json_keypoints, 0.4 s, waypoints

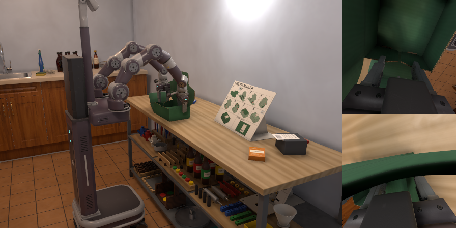R 529 -119 81, 23 39 -89, -2 -91 -41, 65. L 506 107 91, 1 0 -100, -100 -4 -1, 62. Base. Camera -478 -1796 602, 46 84 -28, 88 -48 -1
{"right": {"points": [501.8, -166.2, 188.2, 530.1, -80.2, 98.6, 528.6, -157.9, 64.0]}, "left": {"points": [504.8, 106.6, 210.5, 465.4, 105.5, 90.0, 547.4, 108.7, 91.1]}, "base": [0.0, 0.0, 0.000]}

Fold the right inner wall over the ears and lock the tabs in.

{"right": {"points": [509.5, -109.6, 168.5, 538.8, -73.8, 50.4, 538.1, -155.6, 53.9]}, "left": {"points": [504.5, 106.8, 200.5, 466.6, 105.6, 79.7, 547.4, 109.1, 81.4]}, "base": [0.0, -0.1, 0.000]}
